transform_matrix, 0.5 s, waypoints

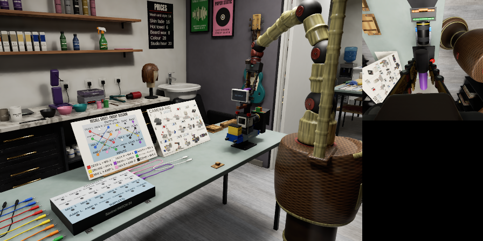R 483 -209 357, 3 25 -97, -99 10 -1, 29. Base. Camera -240 1340 629, 61 -74 -27, -77 -64 -1
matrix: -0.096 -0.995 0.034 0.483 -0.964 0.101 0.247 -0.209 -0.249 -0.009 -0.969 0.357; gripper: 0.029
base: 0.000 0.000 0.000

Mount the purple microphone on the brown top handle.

matrix: -0.102 -0.994 0.035 0.477 -0.962 0.108 0.249 -0.208 -0.251 -0.008 -0.968 0.346; gripper: 0.018
